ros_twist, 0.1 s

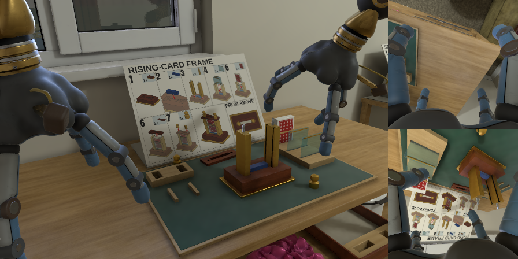R 606 -389 912, 47 19 -86, 28 89 35, 127, tips 0 -78 179, 146 0 157, 0 68 179, -146 0 157. L 546 143 906, 1 -10 -100, -83 56 -7, 195, tips 0 110 179, 110 0 179, 0 -110 179, -110 0 179. Base. Camera 154 155 1127, 81 -47 -35, -52 -85 -5

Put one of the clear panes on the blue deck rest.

right_twist: {linear: {x: -0.002, y: -0.093, z: -0.056}, angular: {x: 0.84, y: 0.82, z: -1.12}}
right_gripper: {position: 0.109}
right_thumb: {thumb_x: 0.000, thumb_y: 0.026, thumb_z: 0.000}
right_index: {index_x: 0.000, index_y: 0.000, index_z: 0.000}
right_middle: {middle_x: 0.000, middle_y: -0.037, middle_z: 0.000}
right_ring: {ring_x: 0.000, ring_y: 0.000, ring_z: 0.000}
left_twist: {linear: {x: -0.001, y: -0.003, z: 0.001}, angular: {x: 0.00, y: 0.00, z: 0.00}}
left_gripper: {position: 0.195}
left_thumb: {thumb_x: 0.000, thumb_y: 0.000, thumb_z: 0.000}
left_index: {index_x: 0.000, index_y: 0.000, index_z: 0.000}
left_middle: {middle_x: 0.000, middle_y: 0.000, middle_z: 0.000}
left_ring: {ring_x: 0.000, ring_y: 0.000, ring_z: 0.000}
cmd_vel: {linear: {x: 0.000, y: 0.000}, angular: {z: 0.00}}
